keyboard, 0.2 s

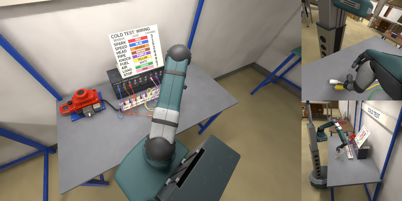R 158 759 485, 31 93 -20, -66 6 -74, 13, tips 17 27 107, 17 67 108, 7 44 74. Base. Head -46 54. Camera 849, 0 81 59, 100 0 0

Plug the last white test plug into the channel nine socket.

> d4 f27 s5 q3 j4
